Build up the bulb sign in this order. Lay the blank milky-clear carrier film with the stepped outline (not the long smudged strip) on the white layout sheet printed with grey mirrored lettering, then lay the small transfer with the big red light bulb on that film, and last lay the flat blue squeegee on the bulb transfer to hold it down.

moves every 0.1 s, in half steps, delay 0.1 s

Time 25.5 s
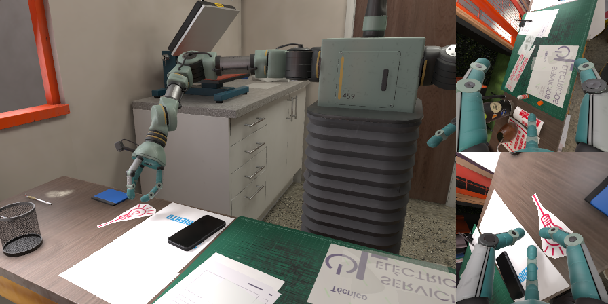C517 R432595458472575440531566568030t500477647i520511646m480512647e466518554 L602541387432568473476515596142t500582647i571459647m429459647e702536414

hold
hold
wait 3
R503496500
hold
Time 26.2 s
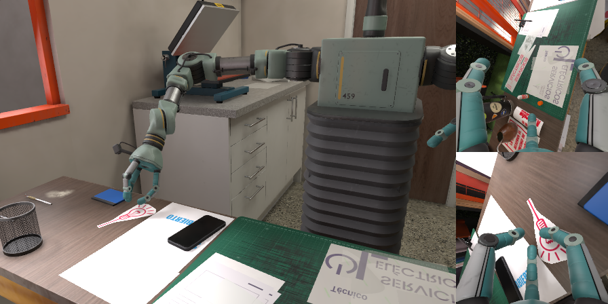C517 R431597459471575440533566567030t500477647i520511646m480512647e466519554 L602541387432568473476515596142t500582647i571459647m429459647e702536414

R504496498
hold
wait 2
R500516497
R497532494
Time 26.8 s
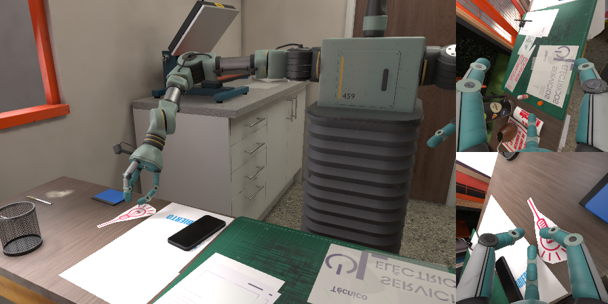C517 R431597459471575440533566567030t500477647i520511646m480512647e466519553 L602541387432568472476515596142t500582647i571459647m429459647e702536414

R498542496
R500534497e497510473
R503528500e499510483
R504524504499502501500e499508486
